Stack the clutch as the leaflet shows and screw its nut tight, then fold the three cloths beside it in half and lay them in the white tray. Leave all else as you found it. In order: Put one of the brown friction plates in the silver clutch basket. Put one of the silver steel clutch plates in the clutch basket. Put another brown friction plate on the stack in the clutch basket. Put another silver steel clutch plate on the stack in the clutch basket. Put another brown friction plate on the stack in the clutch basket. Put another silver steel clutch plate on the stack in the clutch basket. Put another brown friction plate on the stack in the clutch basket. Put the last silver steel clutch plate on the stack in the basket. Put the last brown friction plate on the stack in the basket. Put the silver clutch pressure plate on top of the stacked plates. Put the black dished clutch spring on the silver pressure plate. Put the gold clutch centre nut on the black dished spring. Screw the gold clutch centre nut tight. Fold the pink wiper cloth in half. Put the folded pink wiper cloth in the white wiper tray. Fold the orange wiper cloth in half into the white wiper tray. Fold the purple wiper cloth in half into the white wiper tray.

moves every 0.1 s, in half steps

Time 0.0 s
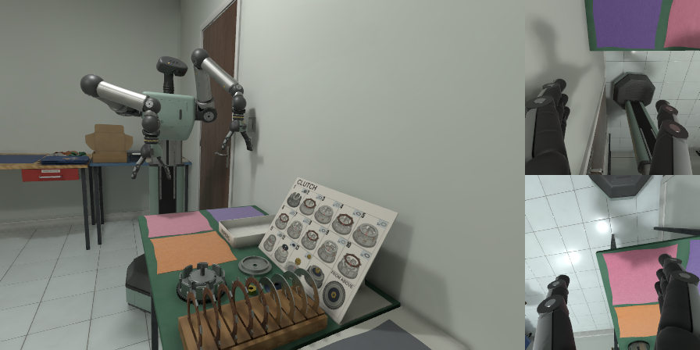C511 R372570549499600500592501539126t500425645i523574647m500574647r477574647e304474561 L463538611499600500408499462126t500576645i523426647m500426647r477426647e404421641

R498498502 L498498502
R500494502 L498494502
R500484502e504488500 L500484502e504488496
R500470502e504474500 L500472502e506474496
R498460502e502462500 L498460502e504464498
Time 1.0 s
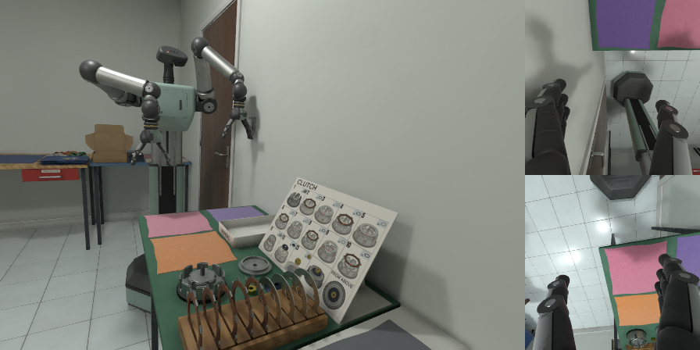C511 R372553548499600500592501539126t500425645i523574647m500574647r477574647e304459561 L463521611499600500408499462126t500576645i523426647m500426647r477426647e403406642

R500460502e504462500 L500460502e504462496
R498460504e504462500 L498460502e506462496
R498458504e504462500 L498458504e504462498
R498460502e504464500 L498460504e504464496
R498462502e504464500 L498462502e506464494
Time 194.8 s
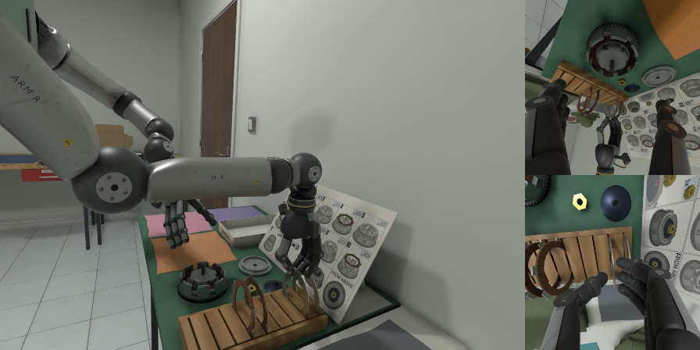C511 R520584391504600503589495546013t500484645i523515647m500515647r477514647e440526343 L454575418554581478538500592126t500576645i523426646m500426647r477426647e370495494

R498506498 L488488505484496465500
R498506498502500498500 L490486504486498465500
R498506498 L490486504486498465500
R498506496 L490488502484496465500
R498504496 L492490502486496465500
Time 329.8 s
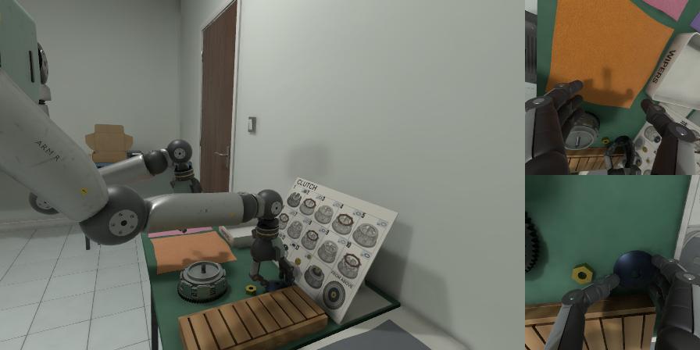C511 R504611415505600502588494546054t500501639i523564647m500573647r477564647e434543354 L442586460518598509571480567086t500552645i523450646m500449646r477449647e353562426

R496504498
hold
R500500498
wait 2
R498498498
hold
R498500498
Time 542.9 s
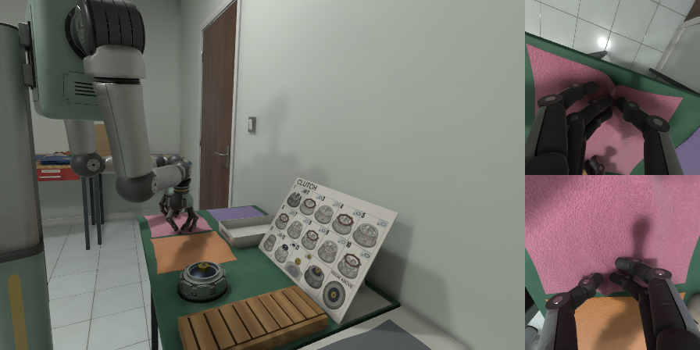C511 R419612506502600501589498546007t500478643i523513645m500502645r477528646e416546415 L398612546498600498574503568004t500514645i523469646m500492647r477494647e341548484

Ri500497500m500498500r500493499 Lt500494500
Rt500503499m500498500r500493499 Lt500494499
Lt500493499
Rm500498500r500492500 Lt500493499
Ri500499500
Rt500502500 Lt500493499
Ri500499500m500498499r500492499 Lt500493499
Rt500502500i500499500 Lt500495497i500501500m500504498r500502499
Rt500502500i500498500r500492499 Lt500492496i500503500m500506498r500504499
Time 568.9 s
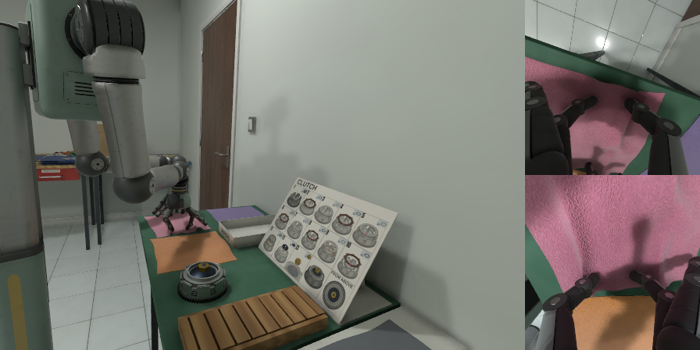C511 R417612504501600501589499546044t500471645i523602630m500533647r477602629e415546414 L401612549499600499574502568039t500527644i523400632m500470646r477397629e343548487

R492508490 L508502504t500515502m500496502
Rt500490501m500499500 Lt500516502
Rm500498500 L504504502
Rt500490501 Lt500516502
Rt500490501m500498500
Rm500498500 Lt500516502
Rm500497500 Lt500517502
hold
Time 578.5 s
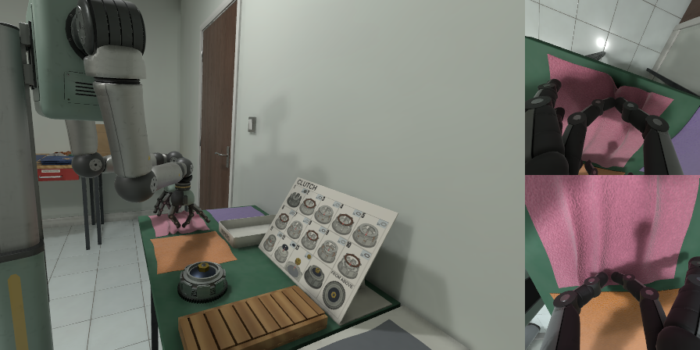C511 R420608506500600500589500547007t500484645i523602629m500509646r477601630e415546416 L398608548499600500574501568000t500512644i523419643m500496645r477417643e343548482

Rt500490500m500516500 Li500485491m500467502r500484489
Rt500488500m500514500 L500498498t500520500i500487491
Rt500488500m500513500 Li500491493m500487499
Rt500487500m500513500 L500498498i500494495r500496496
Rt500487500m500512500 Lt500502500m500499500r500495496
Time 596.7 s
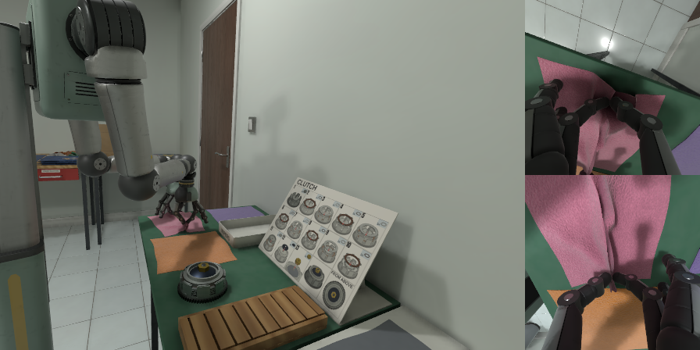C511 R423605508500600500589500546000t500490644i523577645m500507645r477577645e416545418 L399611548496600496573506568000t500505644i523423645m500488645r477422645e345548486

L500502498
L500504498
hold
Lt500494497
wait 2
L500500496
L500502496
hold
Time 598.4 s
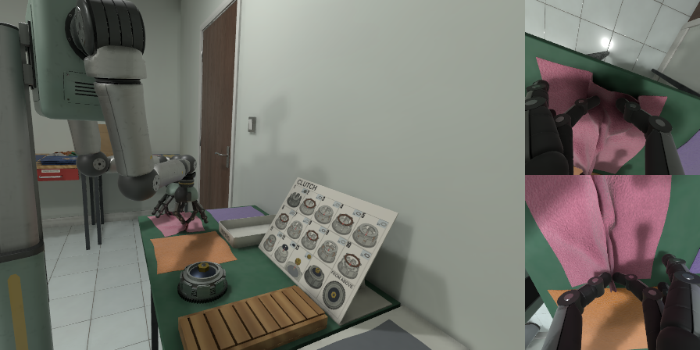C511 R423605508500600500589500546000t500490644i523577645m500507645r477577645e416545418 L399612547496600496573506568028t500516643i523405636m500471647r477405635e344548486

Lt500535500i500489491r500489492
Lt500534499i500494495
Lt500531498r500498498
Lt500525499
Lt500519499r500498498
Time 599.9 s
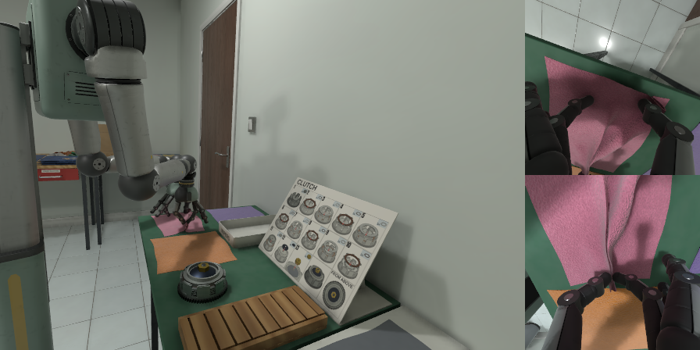C511 R423605508500600500589500546000t500490644i523577645m500507645r477577645e416545418 L400612548497600497573504568065t500547645i523398629m500464647r477402633e344548486

Lt500486500r500496496
Lt500487500
Lt500488500r500497497
Lt500489499
hold
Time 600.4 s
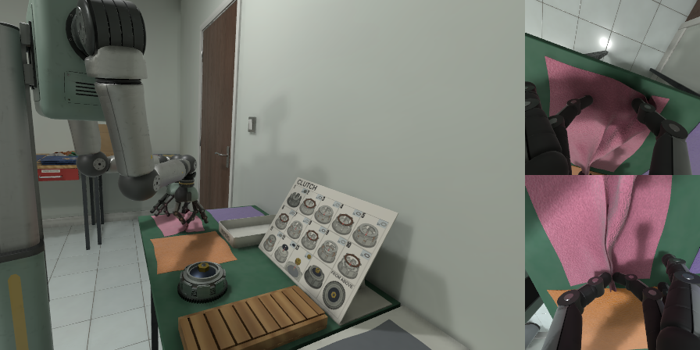C511 R423605508500600500589500546000t500490644i523577645m500507645r477577645e416545418 L399612548497600497573504568056t500537645i523397629m500463647r477398629e344548486

hold
hold
Lt500495499
L496504496500500500500
L496506496502500498500t500497500
L494506494502500498500
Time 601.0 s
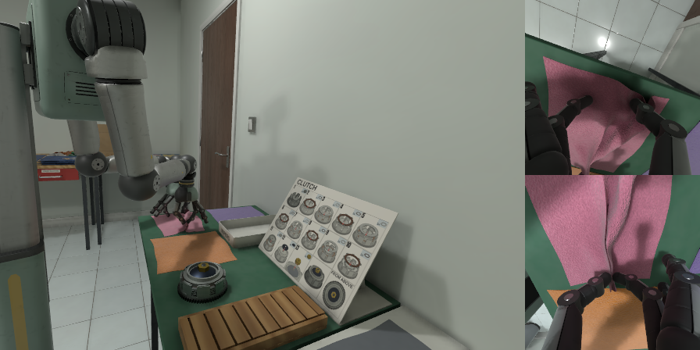C511 R423605508500600500589500546000t500490644i523577645m500507645r477577645e416545418 L399612548498600498573502568054t500535644i523397629m500463647r477398629e343548486

L494506494502500498500t500499500
L496506494502500500500t500499500
Lt500499500
Lt500500501
hold
Lt500501500
hold
Lt500502500m500498500
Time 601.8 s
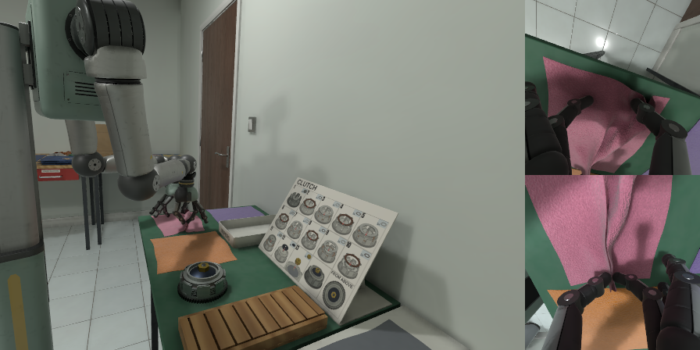C511 R423605508500600500589500546000t500490644i523577645m500507645r477577645e416545418 L399612548499600500574501568054t500536645i523397629m500464646r477398629e341548486

hold
Lt500502501
Lt500497500m500503500
L498504498t500495500m500505500
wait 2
Lt500495500m500505500
Lt500500501
hold
Lm500505500
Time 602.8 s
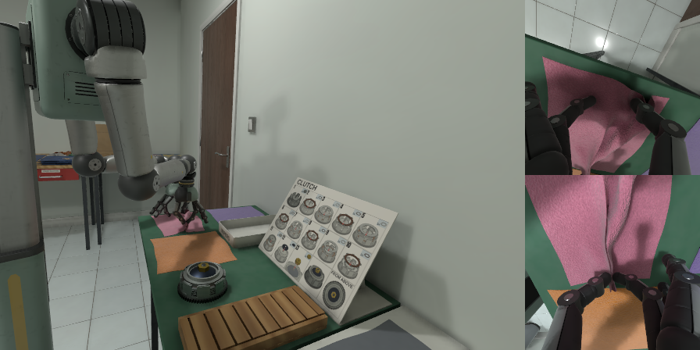C511 R423605508500600500589500546000t500490644i523577645m500507645r477577645e416545418 L399612548500600500574500568049t500536645i523397629m500469646r477398629e341548486

hold
Lt500500499m500505500
hold
Lm500505500
hold
L498504498t500500501
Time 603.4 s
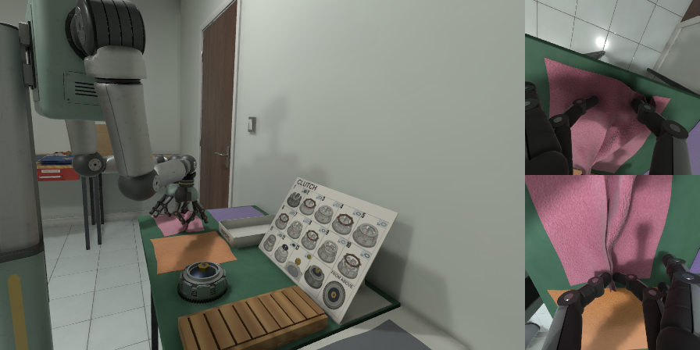C511 R423605508500600500589500546000t500490644i523577645m500507645r477577645e416545418 L399612547499600500574501568047t500537645i523397629m500472646r477398629e341548485

Lt500498500m500502499
Lt500493500i500503503m500509498r500503502
Lt500488498i500506505m500516495r500506505
Lt500487498m500517495r500506505
Lt500486497i500506505m500513496r500506505
Lt500487498i500506505m500509498r500506505
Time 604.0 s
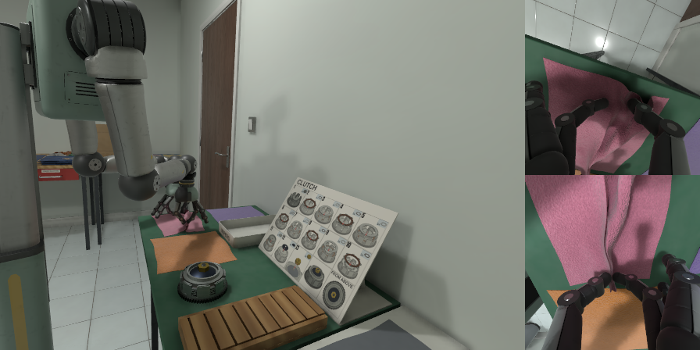C511 R423605508500600500589500546000t500490644i523577645m500507645r477577645e416545418 L399612548500600500574500568023t500530644i523403634m500489642r477404634e341548486

Lt500488498i500506505m500507499r500507505
L498504496t500490499i500507505m500506500r500507504
L498504496t500491499m500506500r500507504
Lt500491498m500505499r500507504
Lt500491498i500502501m500505498r500507504
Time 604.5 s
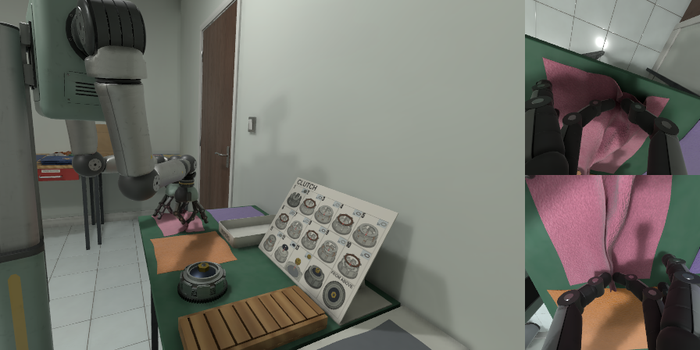C511 R423605508500600500589500546000t500490644i523577645m500507645r477577645e416545418 L399613548500600500573500568005t500520643i523411640m500497641r477414641e341548486

Lt500491498i500502501m500505499r500507504
Li500503501r500507503
Lt500493499i500504502m500503500
Lt500493499i500504502m500504499
Li500505503m500505498
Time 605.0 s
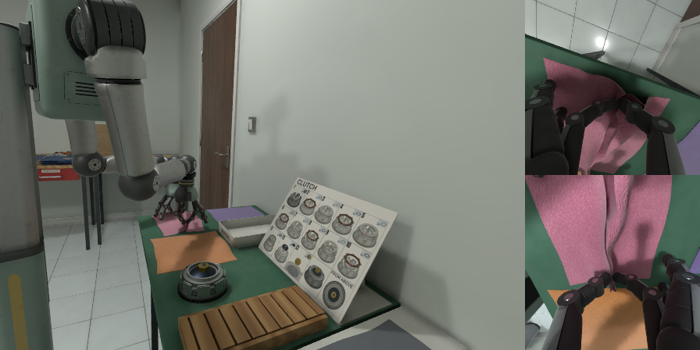C511 R423605508500600500589500546000t500490644i523577645m500507645r477577645e416545418 L399613548499600500573500568000t500516643i523415642m500500641r477423645e341548486

Lt500492498i500505502
Lm500505498
L496502496t500494499m500504499
L496500496i500502501
L498498496m500503499
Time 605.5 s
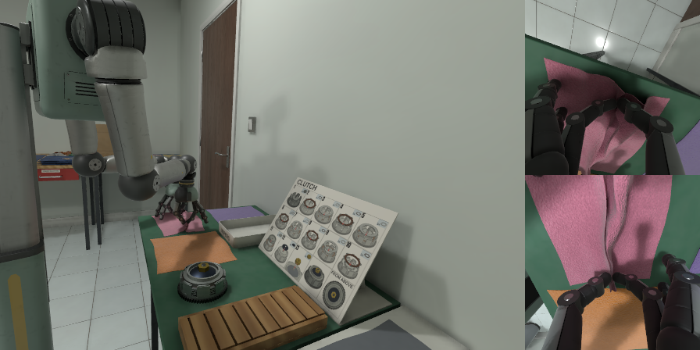C511 R423605508500600500589500546000t500490644i523577645m500507645r477577645e416545418 L399612548499600500573501568000t500515643i523421644m500499642r477423645e341548486

L498494496
L498490496m500504499
L498488498
L500492498
Lt500496499
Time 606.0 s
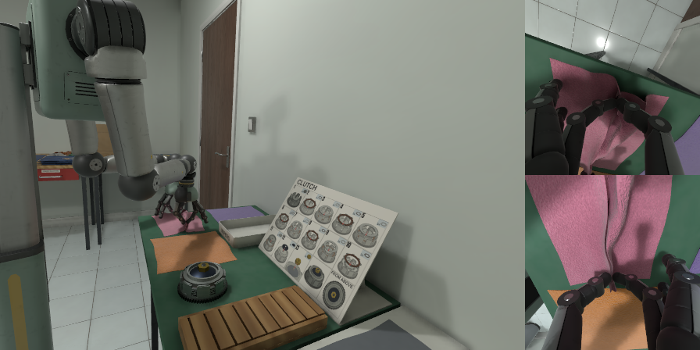C511 R423605508500600500589500546000t500490644i523577645m500507645r477577645e416545418 L399611547499600499574501568000t500513643i523422645m500499643r477423645e342548484

Lt500502502i500475484m500495504r500475484
Lt500499502m500498504
Lt500498501m500499503
Lt500496501m500504501
Lt500495500
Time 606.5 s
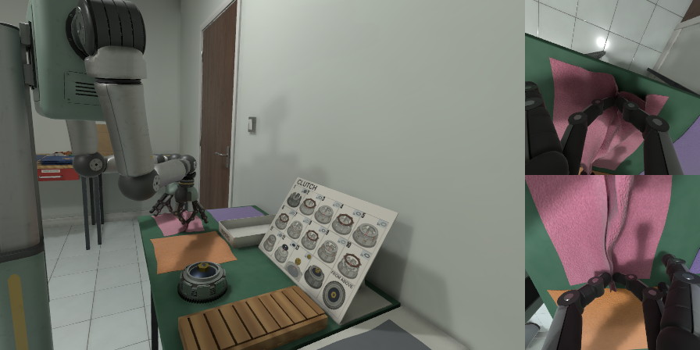C511 R423605508500600500589500546000t500490644i523577645m500507645r477577645e416545418 L399611547499600499574501568000t500513645i523398630m500497647r477399630e342548484

Lt500495500
Lt500494500
R500498498 L500496498t500493499
R498494498 L500492498t500493499
R498492496 L498488498t500492499
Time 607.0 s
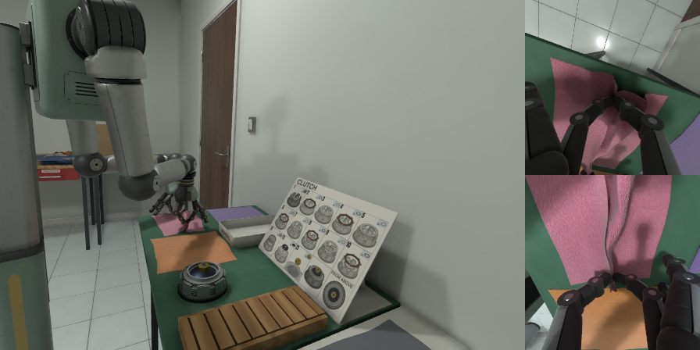C511 R423605508500600500589500546000t500490644i523577645m500507645r477577645e416545418 L399610548499600499573501568000t500509646i523397629m500495649r477398629e343548484

R498490496 L498484496t500494498m500509496r500500501
R498488494 L498480496t500491496i500503502m500514493r500502502
R496488496 L498478498t500489494i500507506m500517491r500506505
R496488496 L498478498i500509507r500506505
R498488496 L500480498t500490495i500507505r500506505
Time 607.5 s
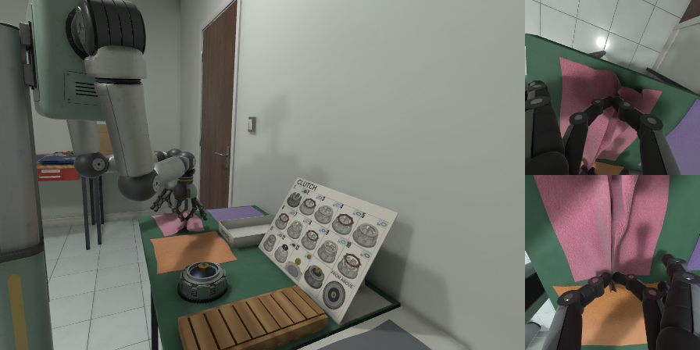C511 R422602508500600500589500546000t500490644i523577645m500507645r477577645e416545417 L398605547499600499573501568000t500507646i523407637m500495648r477403633e346548481

R498488496 L498480498502500500500t500498499i500501501m500501498r500506505
R496488496 L498480498i500494495r500503502
R496488496 L498482496t500498499i500490492r500498498
R498492496 L500484498i500491492m500504498r500494495
R500494496 L500490498t500497499i500492493m500505498
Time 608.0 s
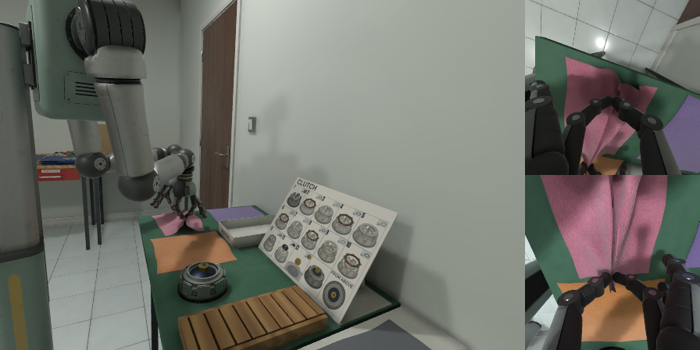C511 R421599507500600500589500546000t500490644i523577645m500507645r477577645e417546417 L398600547499600500573500568000t500507646i523405636m500493648r477403633e348547479

Lr500496497
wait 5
Lt500498499m500504498
hold
hold
Lm500505498
Lt500497498i500495496r500501501
Li500496496
Lr500502501
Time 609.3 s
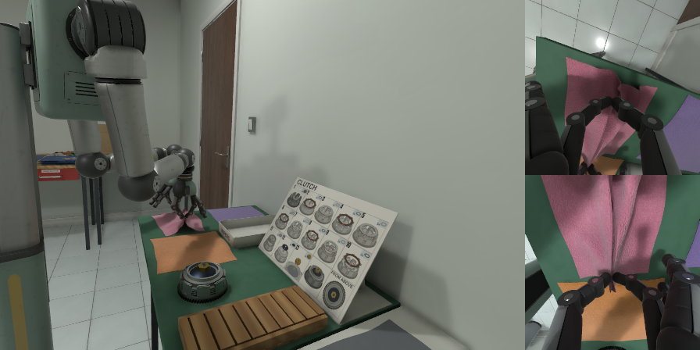C511 R421599507500600500589500546000t500490644i523577645m500507645r477577645e417546417 L398600547499600500573501568000t500507645i523401633m500493648r477401632e349547479

Li500499499m500506497r500503502
Li500503503m500507497r500503503
Li500504504r500504503
Li500505504m500506497
R498500498 Lt500505500i500501500m500497499r500501500
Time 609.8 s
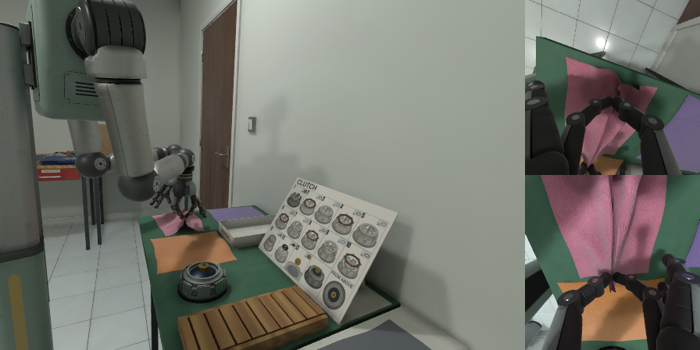C511 R421599507500600500589500546000t500490644i523577645m500507645r477577645e417546417 L398600547499600500573501568000t500507645i523405635m500494647r477406636e349547479

R498502498 L500500498t500518500i500496496m500484500r500494495
R500502498 L500504496500500498500t500522500i500492494m500476500r500492494
R500502498 L502506496t500522500
R500504498 L502504496r500496497
R498504498 L502504498t500508499
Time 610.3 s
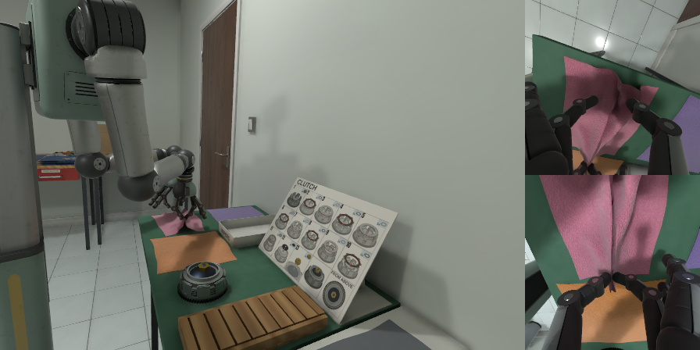C511 R421600507500600500589500546000t500490644i523577645m500507645r477577645e417546417 L398602547500600500573500568042t500531645i523398630m500470647r477398629e348548479

R500504498 L500504498t500503500
R500502498 L500504498
R500502496 L500504498502500498500t500499500m500501499
R498504496 L502504498t500499500
R498504498 L502504496
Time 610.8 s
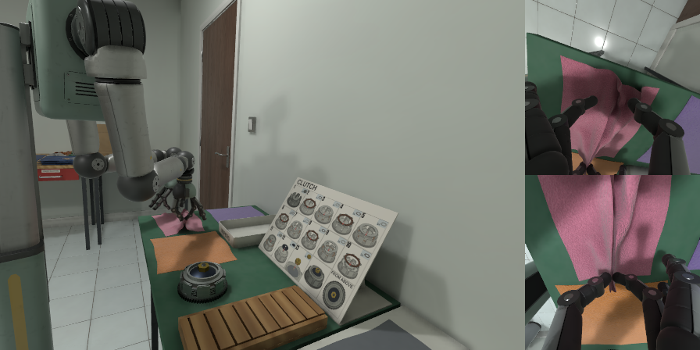C511 R421602507500600500589500546000t500490644i523577645m500507645r477577645e416546417 L399603547501600501574499568044t500532645i523398630m500470646r477397629e346548479

R500502498 L500504498
R500502498 L500506498
R500504498500500498500 L502504498
L500502496
R500500498 L500500496
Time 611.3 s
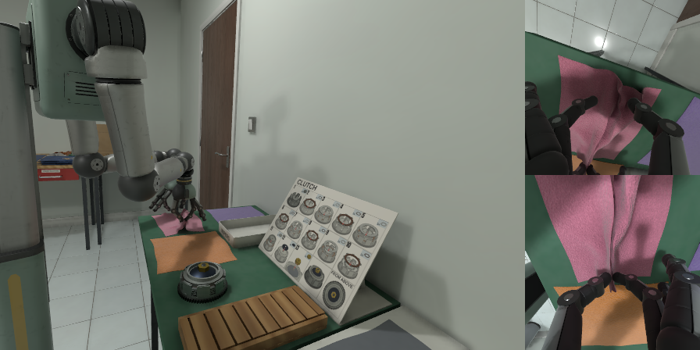C511 R421603507501600500589499546000t500490644i523577645m500507645r477577645e417546417 L399605547501600501573499568043t500532645i523398630m500471646r477397629e345548480

hold
hold
L500500498
L500504500
L500508500
L500512498
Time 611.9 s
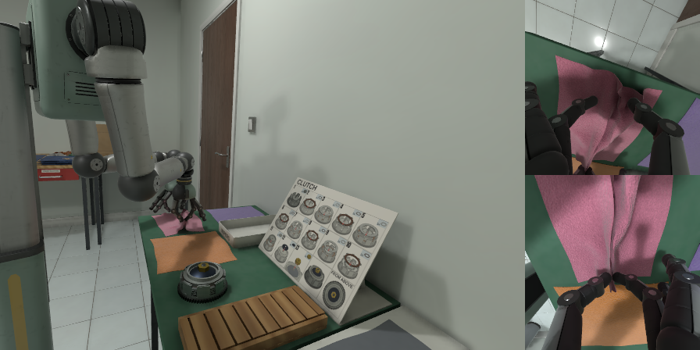C511 R421603507501600500589499546000t500490644i523577645m500507645r477577645e417546417 L399607547501600501573499568043t500532645i523398630m500471646r477397629e344548481

L500514498
L502516498500500498500
L502516500
L500512500
L500506498
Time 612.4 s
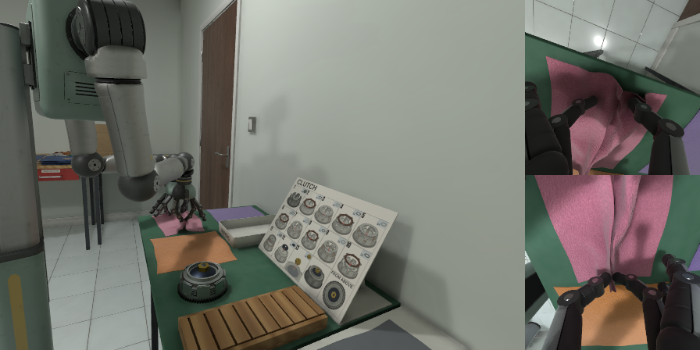C511 R421603507501600500589499546000t500490644i523577645m500507645r477577645e417546417 L399611547501600501573499568043t500532645i523398630m500471646r477397629e341548484

hold
hold
L500498498
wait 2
L500500498
L500502498
L500504498
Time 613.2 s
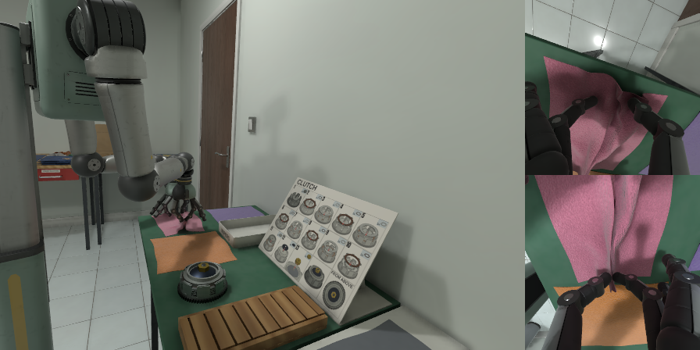C511 R421603507501600500589499546000t500490644i523577645m500507645r477577645e417546417 L399612547502600501574498568043t500532645i523398630m500471646r477397629e341548484

L500504498
L500502496
L500502496
Lm500499501
L500502498
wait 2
Lt500496500m500502501
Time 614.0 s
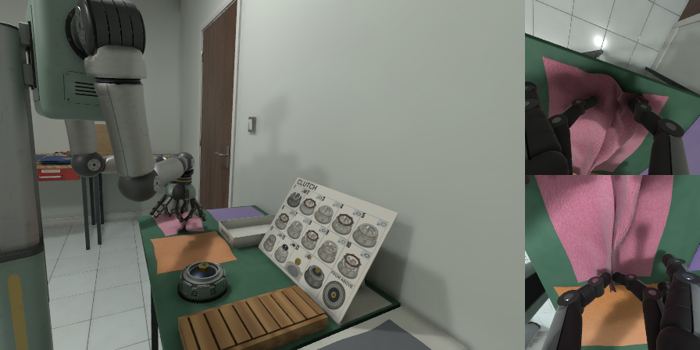C511 R421603507501600500589499546000t500490644i523577645m500507645r477577645e417545417 L399612547501600501574499568043t500532645i523398630m500471646r477397629e341548485

Lt500495500m500504501
Lt500495500
Lt500495500m500504501
L502502498t500495500m500505500
Lt500495500
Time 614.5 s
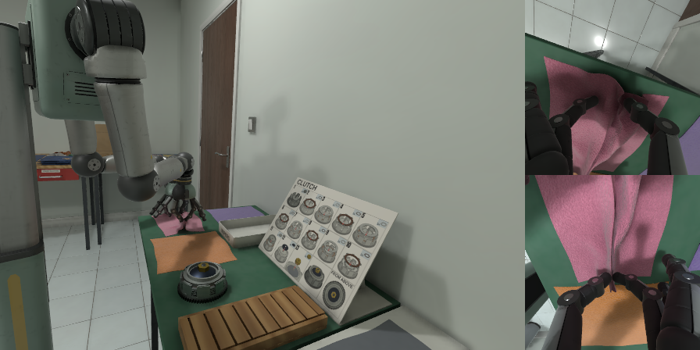C511 R421603507501600500589499546000t500490644i523577645m500507645r477577645e417545417 L399612547501600500574499568035t500525645i523398630m500472647r477397629e341548485

L502502498t500495500m500501500
Lt500495500
Lt500495500
L500500498t500495500m500501500
Lt500495500m500501500
L500502498t500495500
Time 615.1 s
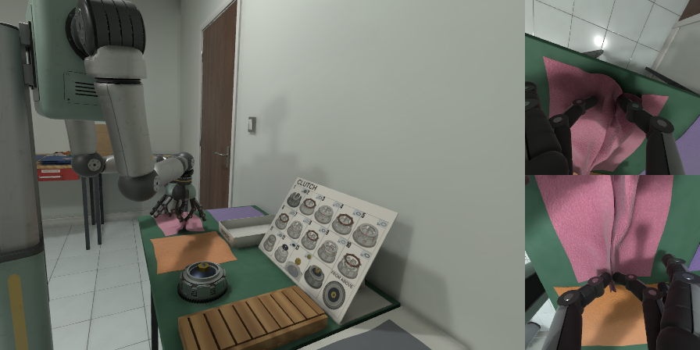C511 R421603507501600500589499546000t500490644i523577645m500507645r477577645e417546417 L399612547501600500574499568029t500518645i523398630m500471646r477397629e341548485

Lt500495500
Lt500494500m500500501
hold
Lt500494499
Lt500494500
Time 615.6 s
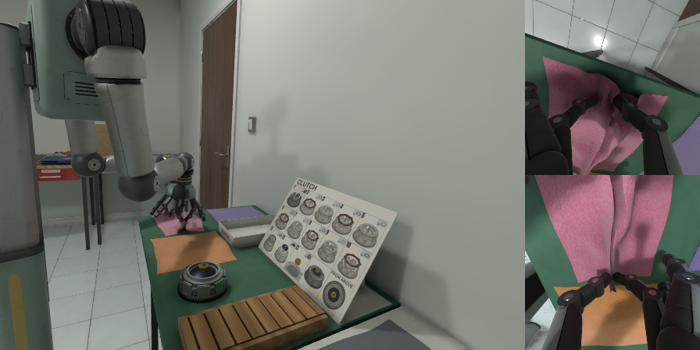C511 R421603507501600500589499546000t500490644i523577645m500507645r477577645e417545417 L399612548501600501574499568023t500512645i523398630m500471647r477397629e341548485

Lt500494500
Lt500495500
Lt500494500
Lt500494500
Lt500497498m500504499
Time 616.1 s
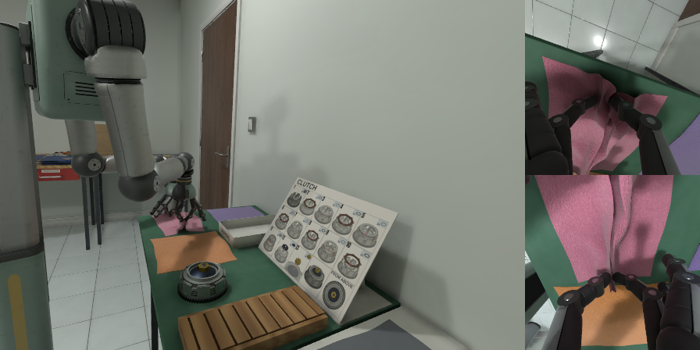C511 R421603507501600500589499546000t500490644i523577645m500507645r477577645e417545417 L400612548502600501574498568018t500506646i523398630m500470647r477397629e341548485

Lt500493496i500503502m500512497r500502502
Lt500490494i500506505m500518495r500506505
Lt500490495i500506505m500519495r500508506
Li500506505r500507506
Lt500493497i500506505m500510497r500506505
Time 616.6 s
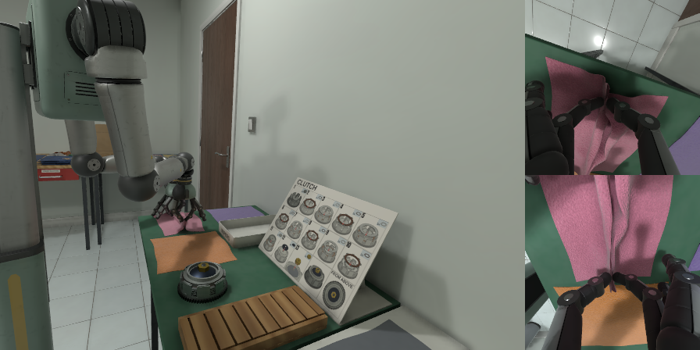C511 R421603507501600500589499546000t500490644i523577645m500507645r477577645e417546417 L399613548501600501574499568001t500500642i523405635m500480644r477405635e340548485

L500502496i500507505r500507505
Li500507504r500506504
Li500507504m500511497
Li500507504r500504502
Li500507504r500505503
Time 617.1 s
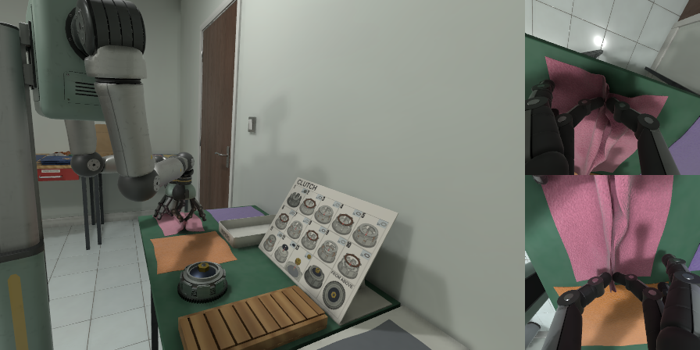C511 R421603507501600500589499546000t500490644i523577645m500507645r477577645e417545417 L399613547502600501574498568001t500499642i523415642m500480645r477413641e340548485

L500504498i500507504r500505503
Lr500505503
hold
Lr500502501
hold
L500502496t500494498m500510498
Lt500495498m500509498
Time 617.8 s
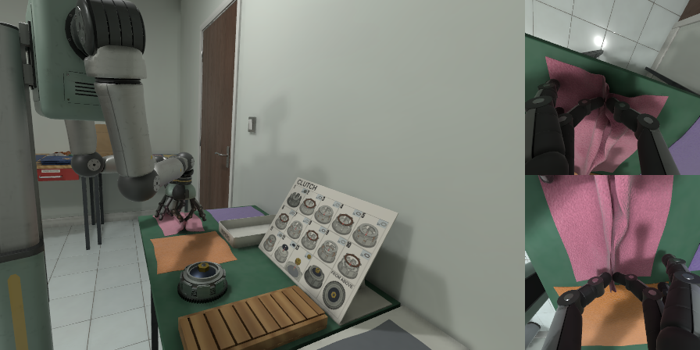C511 R421603507501600500589499546000t500490644i523577645m500507645r477577645e417545417 L399612548501600501573499568001t500499643i523419644m500480645r477418644e340548485

L500500496m500508498r500501500
L500498496t500495498
L500494498r500501500
L500490498r500502501
L500486498r500503501
L500482498i500501500
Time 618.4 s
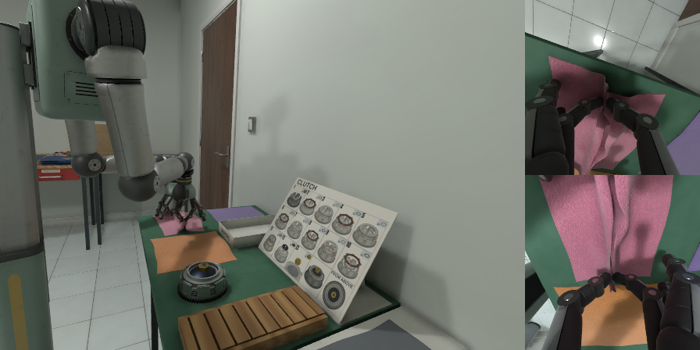C511 R421603507501600500589499546000t500490644i523577645m500507645r477577645e417546417 L399611547502600500574499568001t500499643i523420645m500480645r477421645e341548484

L500478498
L500476498i500501500m500508498
L500476498i500501500
L500474498t500496498
R500494498 L500474498
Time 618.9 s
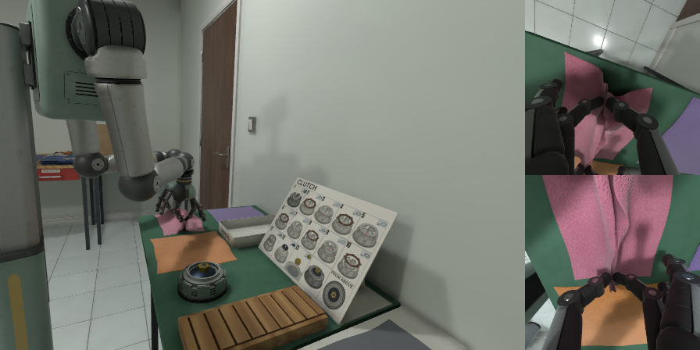C511 R421603507501600500589499546000t500490644i523577645m500507645r477577645e417546417 L400605547502600500573498568001t500499643i523422645m500480645r477423645e346548480

R500486498 L500476498
R500482498 L500480496
R500484498 L500484498
R500488498 L498490498
hold
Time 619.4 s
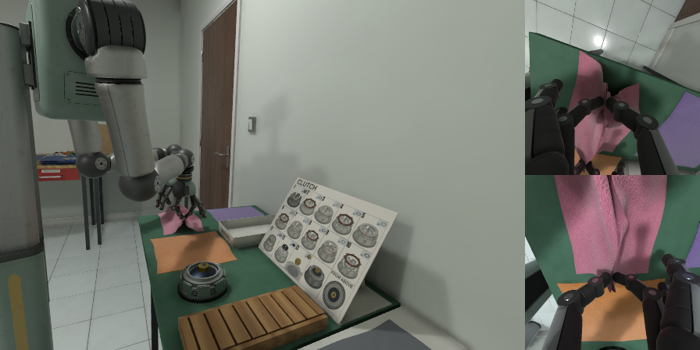C511 R421599507501600500589499546000t500490644i523577645m500507645r477577645e417545417 L399600547502600501574498568001t500499643i523422645m500480645r477423645e349547478

L500498498
hold
hold
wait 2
Le482502503
hold
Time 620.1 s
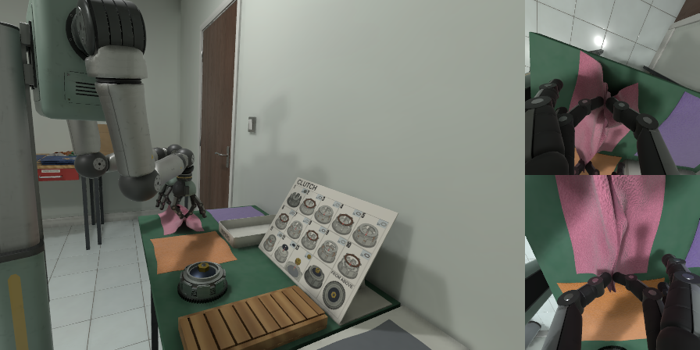C511 R421599507501600500589499546000t500490644i523577645m500507645r477577645e417545417 L400600547501600500573499568001t500499643i523422645m500480645r477423645e348547478

Le478504503
L500496498
R500494496 L500492498502500500500
R500488496 L500486498
R500480496502498500500 L500480498
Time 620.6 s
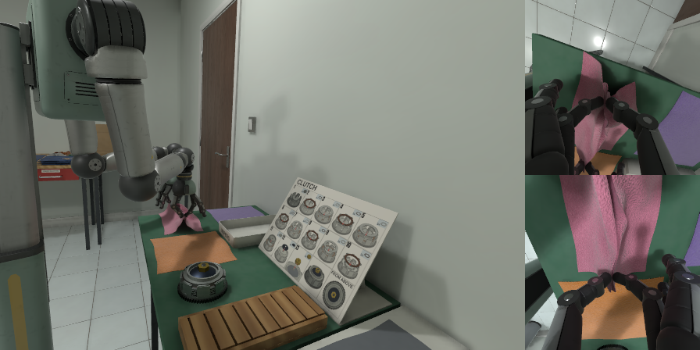C511 R421598507501600500589499546000t500490644i523577645m500507645r477577645e417546417 L399598548502600501573498568001t500499643i523422645m500480645r477423645e345548478

R500472498 L500472500500498498500e508498496
R502468498500496498500 L500466500500496498500e512498493
R502462498 L498462498500496498500
R504460500500494498500 L500460498500496498500
R506460500500492496500 L500460498502494498500
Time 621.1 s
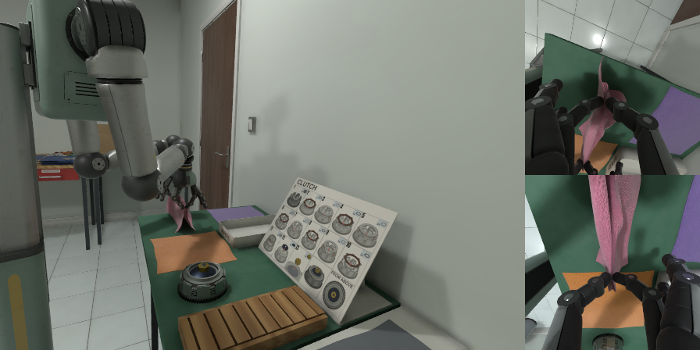C511 R422588507503600501586497550000t500490644i523577645m500507645r477577645e419545418 L400589548504600501571497570001t500499643i523422645m500480645r477423645e349547475

R508466500500492496500 L500464498502492498500e502500500
R508474500500492498500 L498472496500492498500e494500502
R510478502500492498500 L498480496500492498500e496500502
R514484503500490496500 L502484496500490498500e496500500
R522488505500488496500 L506486494500488496500e498502500
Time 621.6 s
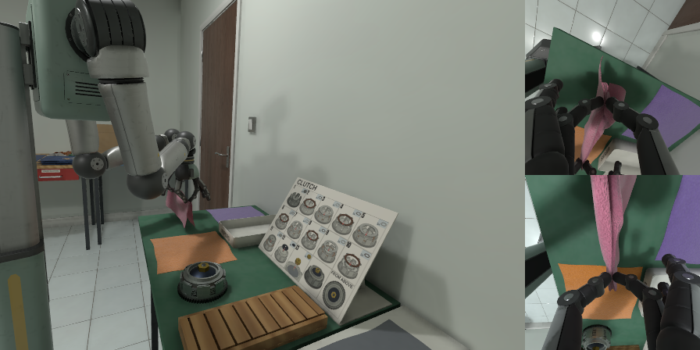C511 R425582508506600501581494558000t500490644i523577645m500507645r477577645e421544419 L400583547506600502564495576001t500499643i523422645m500480645r477423645e349547475

R528488507500486496500 L510486494500486496500
R532488506500484496500 L514488493500484496500
R536488508500484496500 L516488493500484496500
R539488510500484496500 L518488493500484496500
R543488512500482496500 L522488493500482496500
